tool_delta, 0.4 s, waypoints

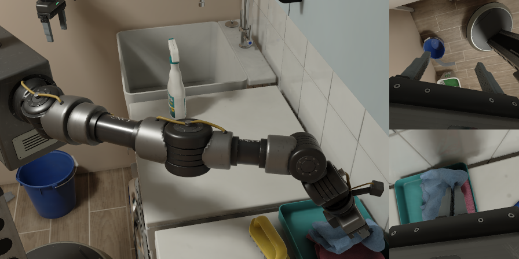R 363 864 737, 56 82 9, 16 0 -99, 4. L -495 723 1522, 0 100 0, -26 0 -97, 88. Base. Camera 995, -2 61 80, 100 3 0

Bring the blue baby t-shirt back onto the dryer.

R554438405501495499497 L500500500 B500500500
